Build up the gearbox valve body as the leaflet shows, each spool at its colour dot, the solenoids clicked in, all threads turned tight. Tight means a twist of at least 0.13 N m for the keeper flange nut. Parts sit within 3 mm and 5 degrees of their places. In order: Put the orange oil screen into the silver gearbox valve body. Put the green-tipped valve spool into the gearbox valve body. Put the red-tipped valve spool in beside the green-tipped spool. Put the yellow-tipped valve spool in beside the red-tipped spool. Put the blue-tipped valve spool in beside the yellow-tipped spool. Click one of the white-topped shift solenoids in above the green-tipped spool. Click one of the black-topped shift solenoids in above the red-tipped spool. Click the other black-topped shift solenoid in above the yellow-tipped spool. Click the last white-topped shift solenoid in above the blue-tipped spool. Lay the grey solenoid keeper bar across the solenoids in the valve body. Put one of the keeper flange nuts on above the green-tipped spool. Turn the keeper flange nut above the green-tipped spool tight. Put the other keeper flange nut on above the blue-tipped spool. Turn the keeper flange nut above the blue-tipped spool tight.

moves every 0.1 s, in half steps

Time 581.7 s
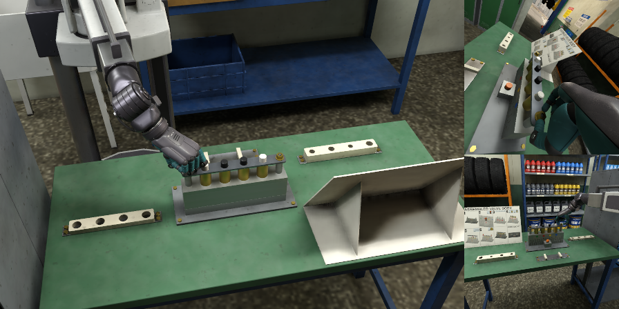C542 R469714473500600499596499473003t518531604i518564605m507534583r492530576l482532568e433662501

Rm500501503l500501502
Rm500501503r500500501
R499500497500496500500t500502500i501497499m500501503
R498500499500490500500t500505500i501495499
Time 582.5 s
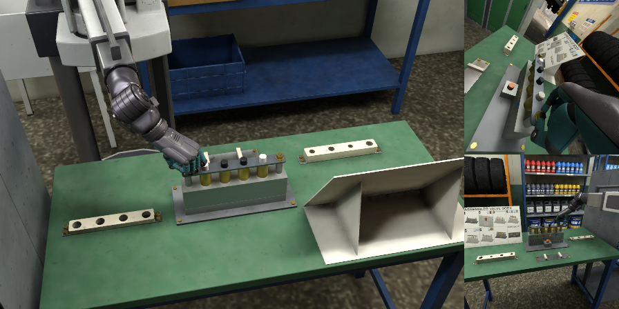C542 R469714473500600500597500477000t518534604i519561605m507536587r492531578l482532570e433662499

R496500500501576498500t501509495i502491494m500498496l502499496
R496498500501594498500i502492495m500498496r500499496
R497498501501604498500t501510496i502490495m500498496r500499496l502500496
R498498504498604499500m500498496r500499496l501499496
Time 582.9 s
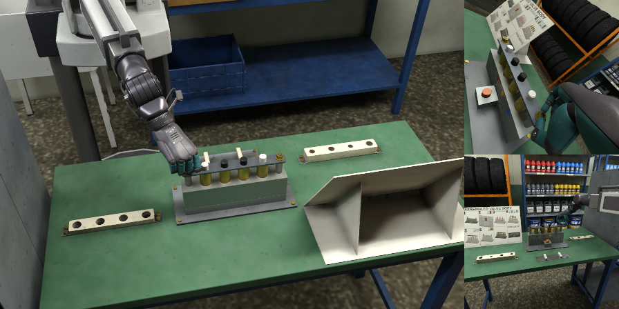C542 R468714473500600502562501422000t518535604i519560604m507534582r492530574l483531565e438661514

R499498502498602499500m500499496r500499496l501499496
R501500503498606499500t501509495m500499496r500499496l501499496
R501500503498614499500m500499496r500499496l501500496
R500500500499618502500m500499496r500499496
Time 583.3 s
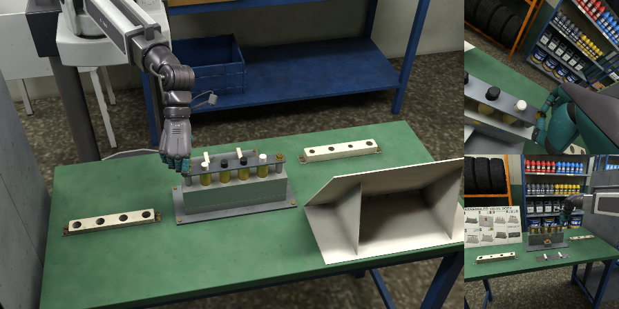C542 R468714474501600501486501401000t517535604i519560605m507532577r492529569l484530560e453661522

R500500500499616502500m500499496r500499496
R500498500499580502500m500500497r500500496l500501498
R500498500499532502500
Rt502509495m500501498
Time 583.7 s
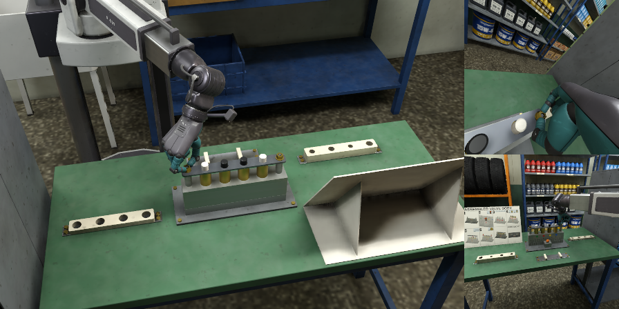C542 R468714475501600499434500425000t517535604i519560605m507532573r492528565l483531557e467662518

hold
Rt501508495i501491495m500500498r500500498
R499500497502506501500t500503498i500496498m500499500r500500499
R499500497502512501500t500499500i501500500m500500501r500500501
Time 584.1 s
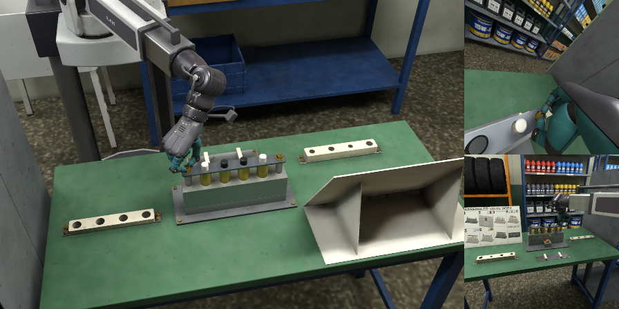C542 R468714475500600500433500426000t517535604i518560605m507532571r492528565l483531556e468662517

R499498497500484500500i501501500
R497500496500442500500t500499500m500500501
R495500497500410500500t500499500i500501500r500500499
R496500498500392500500t500497500i499502500r500500499
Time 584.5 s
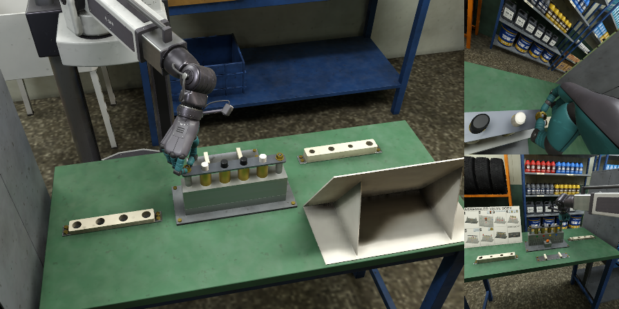C542 R468714474500600501463501407000t517534604i519562605m507532572r492528566l483531557e460662521

R497498496497388501500t500496500i499502500
R498498495498394499500
R497500494498396499500t500499500i500501500m500500502r500500501l500500502
R497500494498398499500t500501500m500502508r500500504l499500506
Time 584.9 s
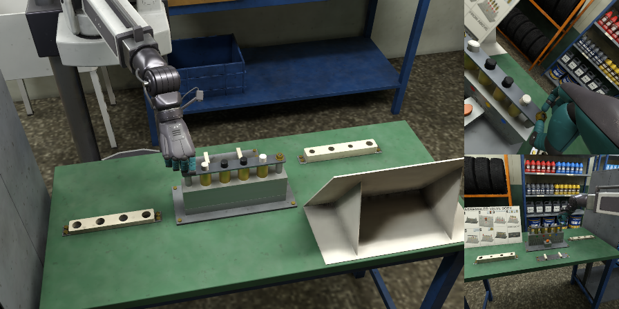C542 R468714474499600501542501409003t518530604i518564605m507532573r493528566l483531557e442661519

R498500495500396500500m500502509r499502509l500499507
R500500496501390498500i500499500m500503509l499500506
R500500496502398496500m499503507r499501505l500500506
R500498496502440496500r499502504l499502507
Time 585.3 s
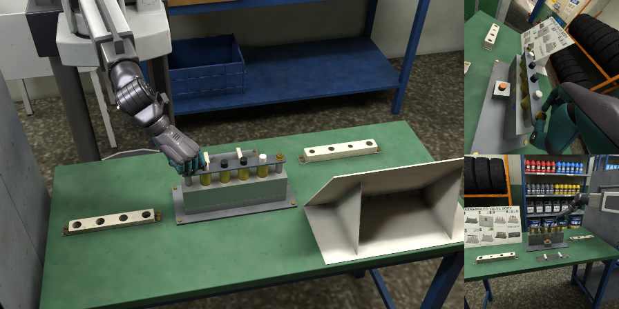C542 R469714474499600499594501465003t518531604i519564605m507535584r492530574l482531565e433662503

Rr500501503l500501502
R498500499m500501502r500501502l500501502
Rl500501502
R499500497500496500500t500502500i500497499l500501503
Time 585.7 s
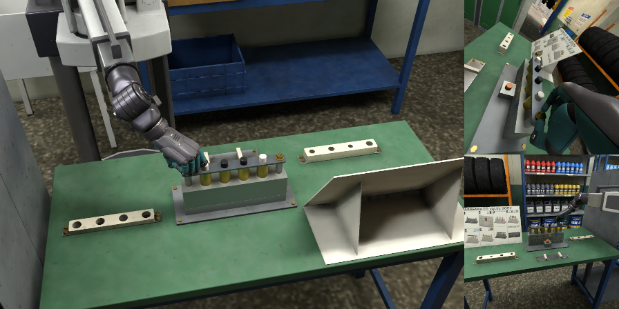C542 R469714473500600500596500473004t517531604i519564605m506536587r491531578l482532569e433662500

R499500497500490500500t500505500i500495499
R499500497500488500500i500495499
R499500497500492500500t500502500i500498500
R498500499500506500500t500501498i500497498m500500499r500500499
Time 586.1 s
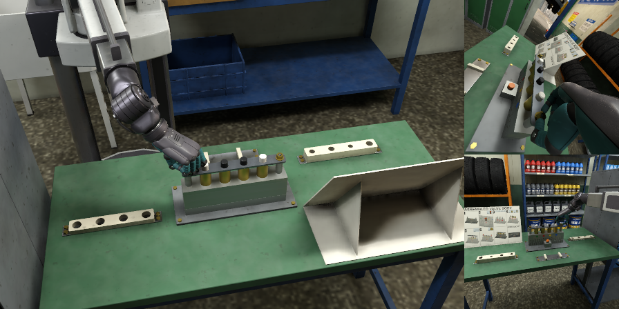C542 R469714473500600500598500480000t517534605i518561605m506536587r491531578l482533570e433662499

R496500498501540498500t500505496i501494496m500498496r500499496l501499497
R496500498501574498500t501509494i502491494
R496498500500594500500t501509495m500498496r500499496l502499496
R497498501500602500500t501510495i502490495m500498496r500499496l502500496
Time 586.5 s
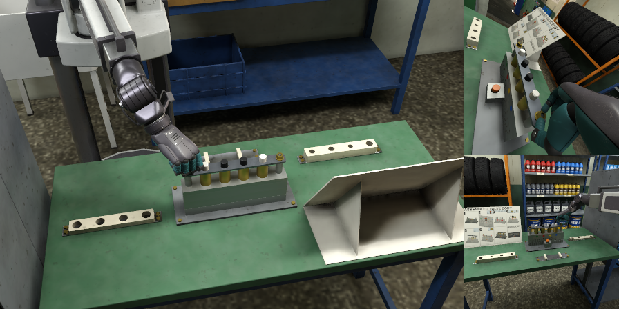C542 R468714473500600501577501437000t518534604i519560604m506534583r491530575l482531567e435662510

R497498501499604497500m500498496r500499496l502500496
R499498502498602499500m500499496r500499496l501499496
R501498503498606499500m501499496r500499496l500499496
R501500503498612499500m501499496r500499496l500499496
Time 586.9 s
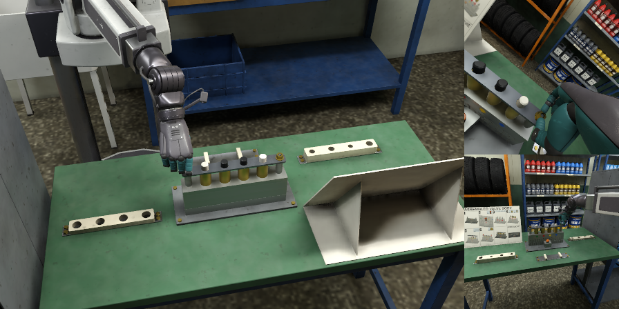C542 R468714474501600501509501400000t517535604i519560604m507533578r492529571l484531561e448661522

R500500500500616500500m500499496r500499496
R500500500499618502500m500499496r500499496l501500498
R501498498498586504500m500500496r500500496l500501498
R501498498501536503500
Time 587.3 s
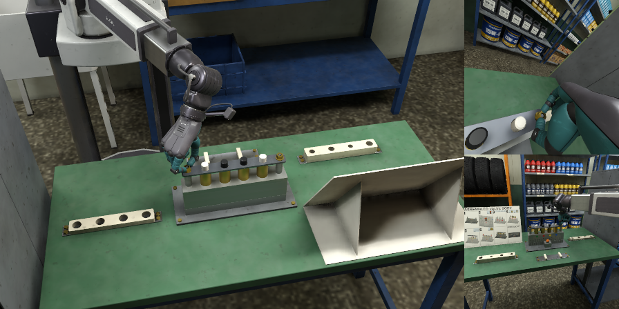C542 R468714474501600499437500423000t517535604i519560604m507532573r492528567l484530558e467662518

hold
Rm500501498r500500497
Rt502508495i502491494r500500498
R499500497500506500500t501504498i501496498m500500499r500500499
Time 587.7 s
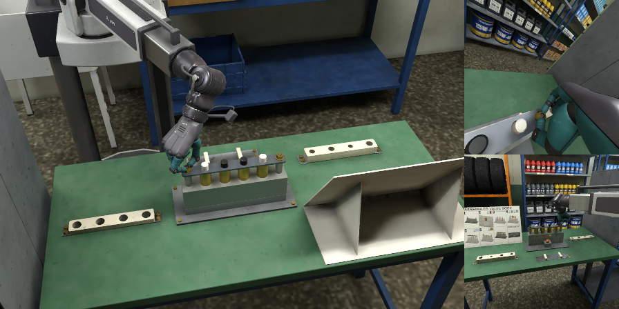C542 R468714474500600500434500425000t517535604i519560605m507533570r492528565l483531556e468662517

R499500497500512500500t500499500i499500500m500499501r500500501
R497500496499488502500i499501500
R497500496499448502500t500499500
R497500496502412501500t500499500i500501500
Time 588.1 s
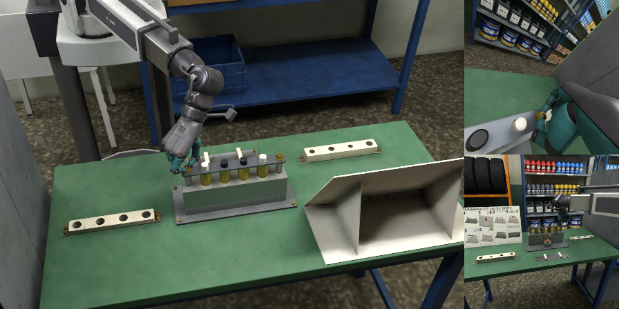C542 R468714474500600500445500416000t517534604i518562605m507532571r492528566l483531557e465662519

R497500496502392501500t500497500i500502500
R497498496500388500500t500496501i500503500
R496498495498394499500t500497500
R496500495498398499500t500499499m500501503r500500502l500500502
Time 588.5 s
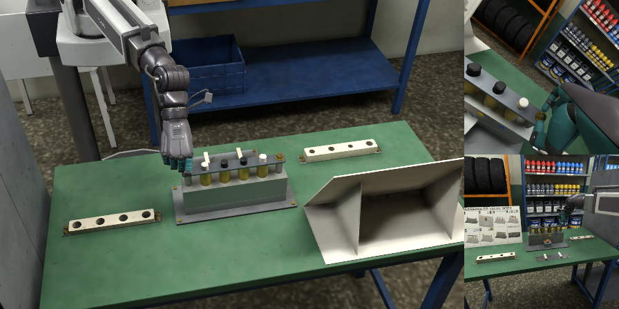C542 R468714474499600501522501403003t517530605i518565605m507532571r492528566l483531557e446661521

R497500494498400499500t500501499m500502509r500500503l500500508
R498500495501396498500r499503506l500500505
R500500496501390498500i500499500m499503509r499502506l499501508
R503500495501396498500m499503507r499502506
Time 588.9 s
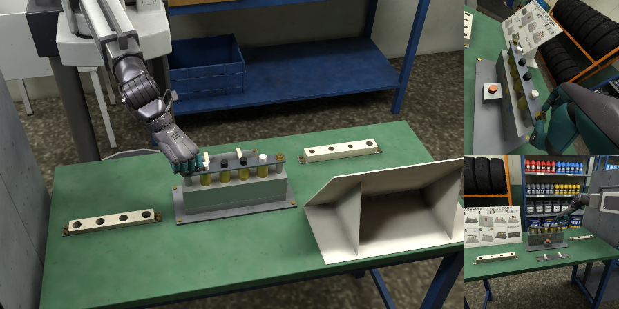C542 R468714473498600500585501447003t517531604i518565605m507534581r491530572l483531563e434661508

R500500496502436496500m499502506r500500505
R499500497502476496500r500501503l500501502
Rm500501502r500501502l500501504
hold
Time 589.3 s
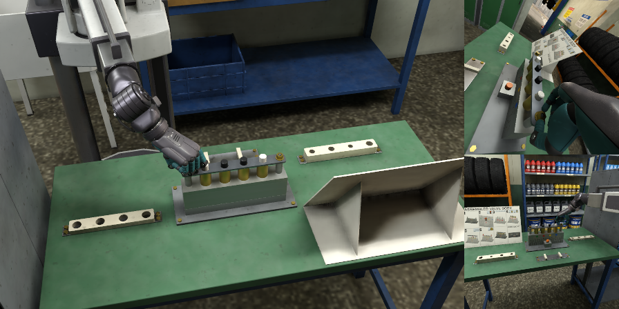C542 R469714473500600499596500474004t517531604i518564605m506536586r491531577l482532568e433662500

R498500499502498501500t500502500i500498499r500500501
R499500497502492501500t500505500i500495499
R499498497500486500500
Ri500495499
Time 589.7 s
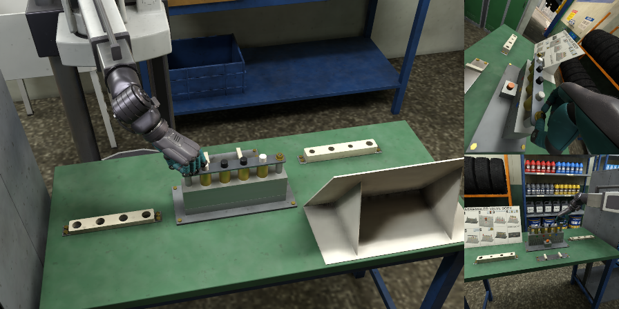C542 R469714473500600500598500479000t517534605i518561605m506536587r491532579l482533570e433662499

R498500499500506500500t500500499i500498499r500500499
R498500499501538498500t501504497i501495497m500499496r500499496l501499498
R496500500501570498500t501508495i502491495m500498496l501499496
R496500500500592500500m500498496r500499496l502499496
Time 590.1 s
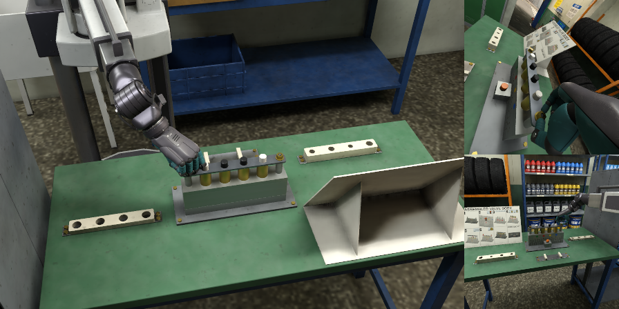C542 R469714473500600501589500454000t517534604i519560604m506535584r491531576l482532568e433662505

R496498500498602499500t501510495i502490494m500498496r500499496l502500496
R497498501498604499500m500498496r500499496l502500496
R499498502499604497500m500499496r500499496l501499496
R499498502498606499500m500499496r500499496l500499496
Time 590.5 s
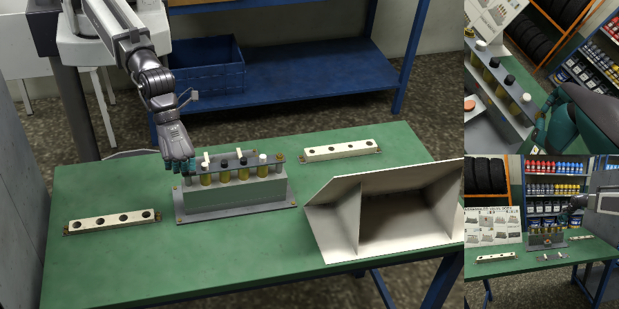C542 R468714474500600501532501405000t517535604i519560604m506533580r491530572l484531562e443662520

R499500502498612499500m500499496r500499496l500499496
R500500500498618499500m500499496r500499496
R500500500499620502500m500499496r500499496l501500498
R500498500499588502500m500499496r500500496l500501498
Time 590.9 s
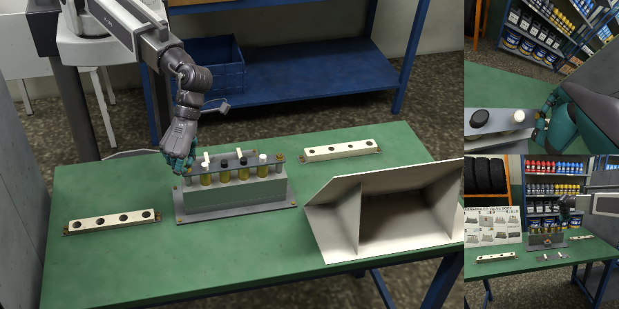C542 R468714474501600500449501414000t518535604i519560604m507532575r492528568l483530558e463662520

R501498498499542502500
Rm500500497r500500497
hold
Ri502491495r500500498
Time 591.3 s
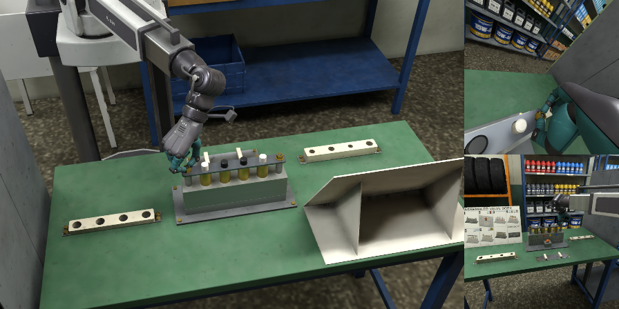C542 R468714474501600499434500425000t517535604i519560604m507532571r492528565l483531556e468662517

R499498497502504501500t501504498i501495498r500500499
R499498497502512501500t500499500i499500500m500500501r500500501
R497500496500490500500i499500500
R497500496500450500500t500499500i500501500
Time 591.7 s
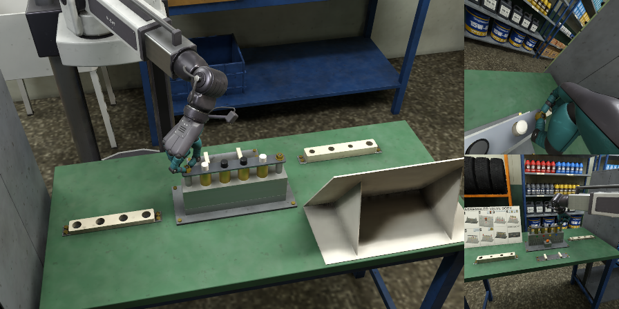C542 R468714474500600500434500425000t517534605i518561605m507532571r492528566l483531556e468662517

R496500498499416502500t500499500
R497500496499396502500t500498500i500502500
R497498496500388500500t500497500i500503500
R497498496498392499500t500497500
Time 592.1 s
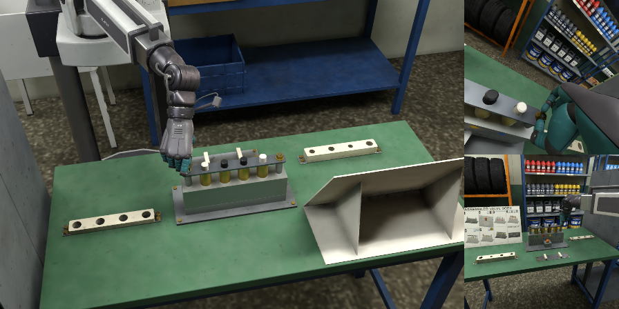C542 R468714474499600501500501400001t517532605i518564605m507532571r492528566l483531557e451661522

R496500495498396499500m500500501
R497500494498398499500t500500499m500502508r500500503l499501504
R498500495501398498500m500502509r500500505l499500506
R500502496503390499500t500501500m500503509r500502508l500500510
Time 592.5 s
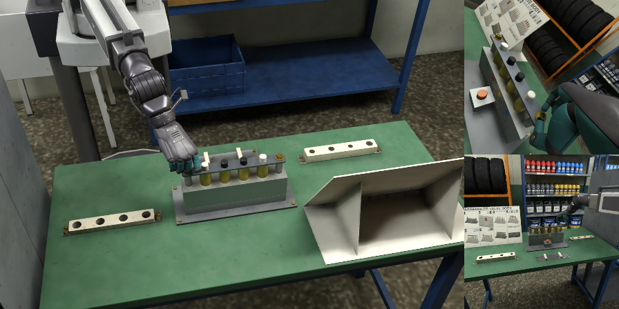C542 R468714474498600500571501429003t517530604i519565605m507533578r492528569l482532560e437662513

R503500495501394498500t500501500i499499500m500503508r500502508l500501507
R503498495500430496500r500501503
R499498497502474496500r500501503l500501502
Rm500501502l500500504
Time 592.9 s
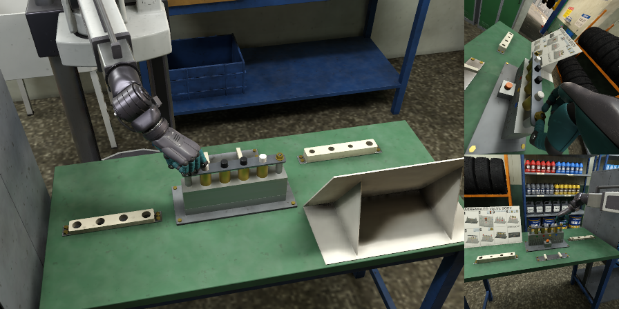C542 R469714473500600499596500474004t517531604i518564605m507536585r492530576l482533567e433662500

hold
Rt500501500i500498499
R498502499500494500500t500505500i501495499
R498500499500486500500i501495499
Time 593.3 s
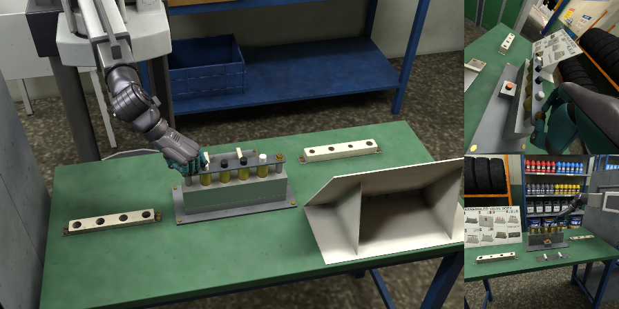C542 R469714473500600500597500476002t517533604i518562605m507536586r492531578l482532570e433662500

R499500497i500498500
R499500497502502501500t500500498i500498498
R498500499500534500500t501504496i501494496m500499497r500499497l501500498
R496500500500568500500t501508495i502491494m500498496r500499496l501499496
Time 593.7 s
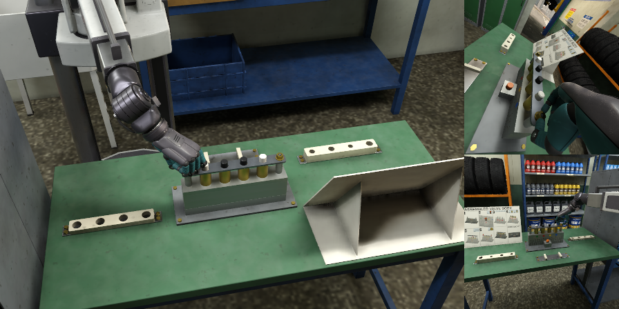C542 R469714473500600500595500470000t517533604i519561604m507536586r492531578l482532569e433662501

R495498502501590498500m500498496r500499496
R496498500499602497500t501509496i502490495m500498496r500499496l501499496
R497498501498606499500m500498496r500499496l501500496
R498498504498604499500m500499496r500499496l501500496
